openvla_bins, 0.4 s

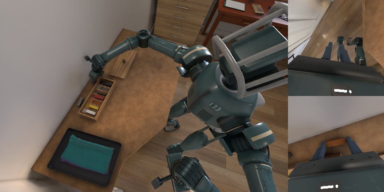R -336 -134 954, -38 30 87, 40 -80 45, 66. L 111 305 554, -4 48 88, -16 -87 47, 24. Base. Camera 808, 5 -48 -88

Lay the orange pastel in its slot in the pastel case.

128 128 128 128 128 128 132 128 128 128 128 128 128 56 128 128 128
